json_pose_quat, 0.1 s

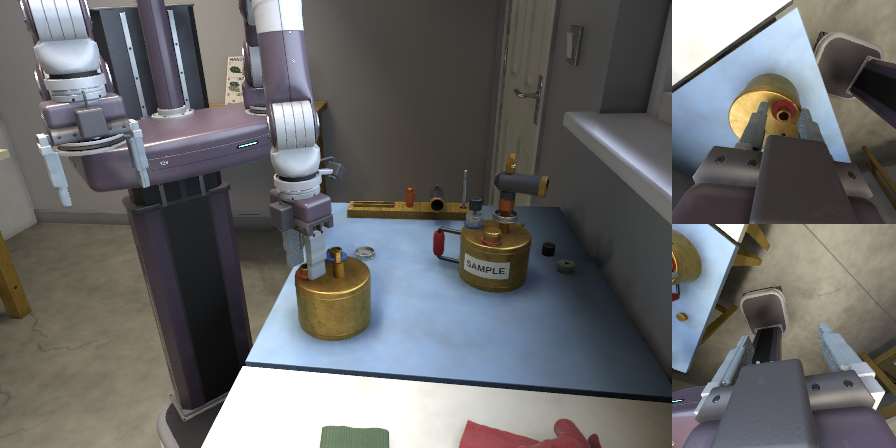R 290 -221 272, 0 0 -100, 0 -100 0, 94. L 428 15 115, 0 0 -100, -100 -8 0, 45. Base. Camera 997 -320 486, -74 52 -42, 59 80 -5
{"right": {"position": [0.290, -0.221, 0.272], "rotation": [0.001, 1.000, 0.000, 0.001], "gripper": 0.094}, "left": {"position": [0.428, 0.015, 0.115], "rotation": [0.000, 0.736, -0.677, -0.003], "gripper": 0.045}, "base": [0.000, 0.000, 0.000]}

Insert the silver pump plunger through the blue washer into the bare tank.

{"left": {"position": [0.426, 0.022, 0.143], "rotation": [0.001, 0.736, -0.677, -0.004]}}
